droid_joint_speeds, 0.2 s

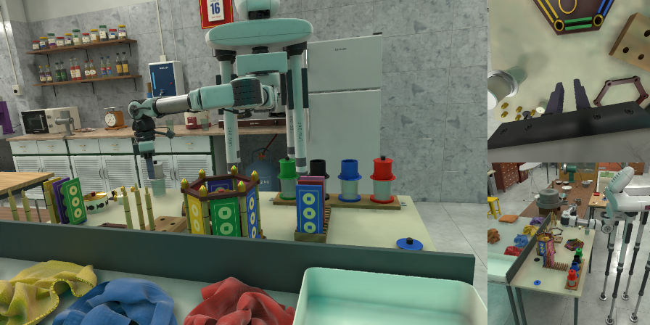R joints 5 96 93 107 85 86 -38, 493 -414 133, 0 1 -100, 96 28 0, 20. Torso joints 646. Base. Camera 1581 -62 416, -97 -3 -24, -1 100 -8

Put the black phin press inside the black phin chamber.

[0.63, -0.06, 0.08, -0.47, 0.03, -0.03, -0.24, 0.82, 0.000, 0.000, 0.000, 0.00]
